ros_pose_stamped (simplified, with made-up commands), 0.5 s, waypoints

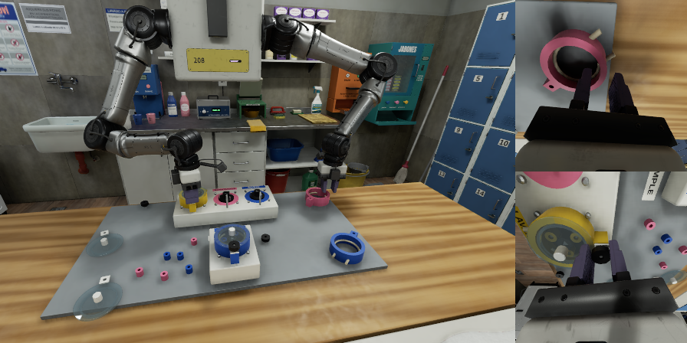R 331 -113 116, -1 0 -100, 98 21 -1, 26. L 260 390 67, 0 0 -100, 16 99 0, 29. Base. Camera 1000 -37 504, -89 18 -42, 19 98 2
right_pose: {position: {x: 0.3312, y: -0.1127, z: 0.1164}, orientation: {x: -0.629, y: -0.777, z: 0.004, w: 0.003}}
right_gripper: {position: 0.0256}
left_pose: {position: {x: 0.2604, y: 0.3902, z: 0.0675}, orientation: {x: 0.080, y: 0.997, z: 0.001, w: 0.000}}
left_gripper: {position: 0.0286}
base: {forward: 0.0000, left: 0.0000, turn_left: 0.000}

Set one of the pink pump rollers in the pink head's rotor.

right_pose: {position: {x: 0.3312, y: -0.1127, z: 0.1164}, orientation: {x: -0.636, y: -0.771, z: 0.001, w: 0.000}}
right_gripper: {position: 0.0406}
left_pose: {position: {x: 0.2602, y: 0.3900, z: 0.0674}, orientation: {x: 0.080, y: 0.997, z: 0.001, w: 0.000}}
base: {forward: 0.0000, left: 0.0001, turn_left: 0.000}
